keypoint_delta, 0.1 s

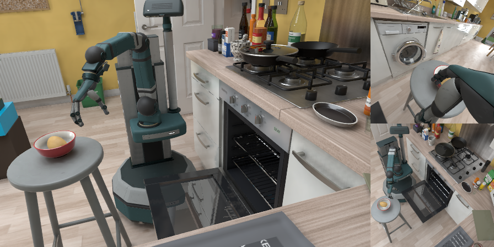R -363 394 897, 35 91 -24, -78 14 -61, 86, tips 15 -4 124, 21 97 125, 4 98 126. Camera 1255, -2 44 90, 100 5 0

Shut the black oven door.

R543524507511486504521501511t500500500i500500500m500500500
